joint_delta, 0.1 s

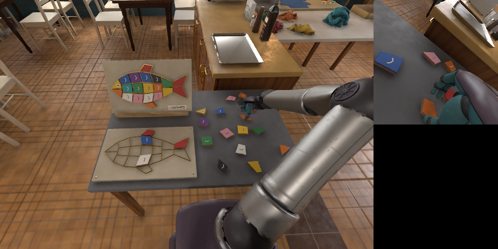R joints 50 47 35 95 -37 11 3, 601 -193 38, 0 0 -100, 100 -4 0, 39, tips 15 19 124, 24 74 125, 7 74 126, -10 40 66, -22 39 60. Torso joints 625. Base. Head -3 52. Camera 17 148 704, 62 -3 -79, -5 -100 0

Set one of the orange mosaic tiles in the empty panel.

R486511477505495476506493t500505500i500495500m500494500r500500500l501500500 B500500500 E499500
